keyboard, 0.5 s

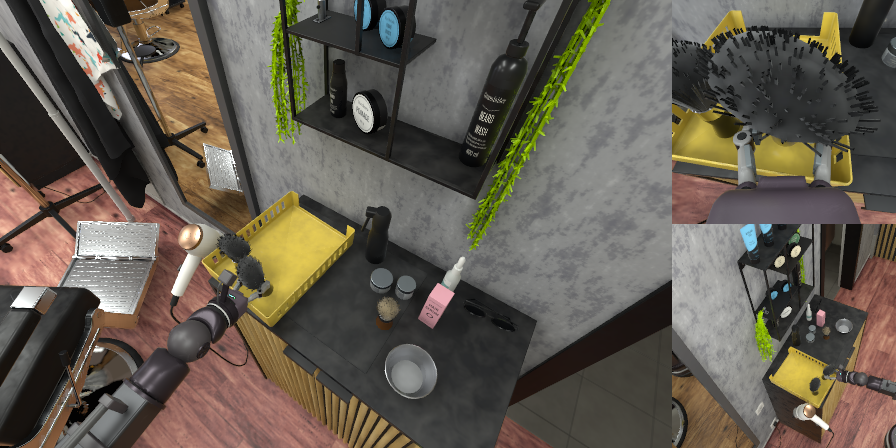R -177 669 381, 46 32 83, 88 0 -48, 35. Camera 775, 1 77 64, 100 -1 0

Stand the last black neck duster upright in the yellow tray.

> d4 f23 w8 k7 j4 x34
